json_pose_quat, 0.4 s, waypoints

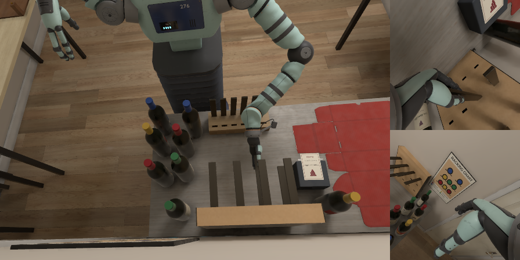R 329 -236 687, 0 0 -100, 100 0 0, 81, tips 13 -10 103, 18 89 104, 3 90 105. L 560 265 197, 96 -1 27, -27 4 96, 5, tips 13 -30 105, 18 -46 106, 3 -48 105. Base. Camera 797 129 1140, -39 -10 -91, 2 99 -12
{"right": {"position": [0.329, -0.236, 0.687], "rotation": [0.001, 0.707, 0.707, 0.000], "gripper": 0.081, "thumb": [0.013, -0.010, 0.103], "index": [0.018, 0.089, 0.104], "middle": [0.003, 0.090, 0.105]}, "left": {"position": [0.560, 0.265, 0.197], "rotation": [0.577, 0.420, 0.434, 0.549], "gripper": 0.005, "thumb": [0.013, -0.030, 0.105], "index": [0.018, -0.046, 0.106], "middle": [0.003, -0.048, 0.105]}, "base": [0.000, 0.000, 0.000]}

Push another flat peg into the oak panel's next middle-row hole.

{"right": {"position": [0.329, -0.237, 0.687]}, "left": {"position": [0.563, 0.265, 0.197], "rotation": [0.578, 0.420, 0.433, 0.550], "gripper": 0.000, "thumb": [0.013, -0.037, 0.103], "index": [0.018, -0.042, 0.104], "middle": [0.003, -0.046, 0.104]}}
